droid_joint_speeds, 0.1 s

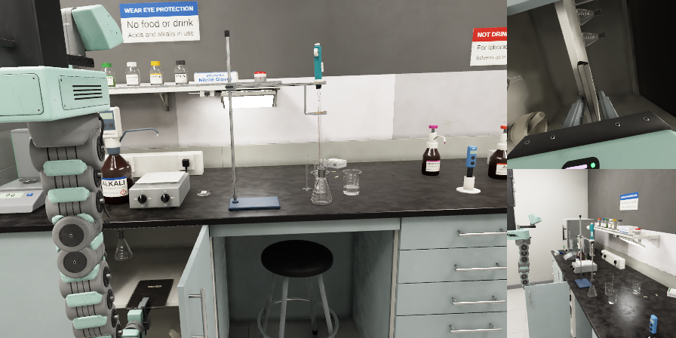R joints -7 -2 1 9 8 20 88, 546 0 491, 100 0 -1, 1 0 100, 32. Torso joints 125. Base. Camera -782 -433 1319, 98 -1 -22, -1 -100 -4

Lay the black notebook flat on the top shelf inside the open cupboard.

[0.01, -0.12, -0.01, 0.12, 0.00, -0.03, -0.04, 0.71, 0.000, 0.000, 0.000, 0.00]
